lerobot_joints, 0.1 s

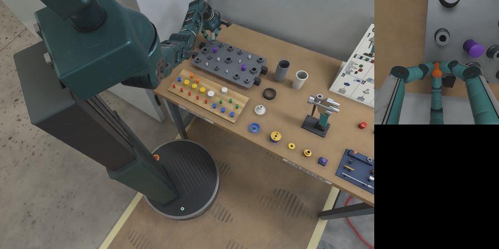R joints -46 46 43 -29 -60 -132, 521 389 39, 0 0 -100, -99 -11 0, 11, tips 0 -13 152, 12 7 152, -12 7 152. Torso joints 680. Base. Camera 44 -425 981, 11 43 -90, 86 -49 -13
{"j1.pos": -45.9, "j2.pos": 46.1, "j3.pos": 43.2, "j4.pos": -28.5, "j5.pos": -59.8, "j6.pos": -132.2, "grip.pos": 8, "thumb_x.pos": 0.0, "thumb_y.pos": -13.4, "thumb_z.pos": 151.7, "index_x.pos": 12.3, "index_y.pos": 7.1, "index_z.pos": 152.1, "middle_x.pos": -12.4, "middle_y.pos": 7.1, "middle_z.pos": 151.6, "t1.pos": 680.4, "forward.pos": 0.0, "left.pos": 0.0, "turn_left.pos": 0.0}

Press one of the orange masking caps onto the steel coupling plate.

{"j1.pos": -45.9, "j2.pos": 46.2, "j3.pos": 42.9, "j4.pos": -28.6, "j5.pos": -59.6, "j6.pos": -132.0, "grip.pos": 8, "thumb_x.pos": 0.0, "thumb_y.pos": -14.3, "thumb_z.pos": 151.7, "index_x.pos": 13.3, "index_y.pos": 7.1, "index_z.pos": 152.1, "middle_x.pos": -13.4, "middle_y.pos": 7.1, "middle_z.pos": 151.6, "t1.pos": 680.6, "forward.pos": -0.2, "left.pos": 0.0, "turn_left.pos": 0.0}
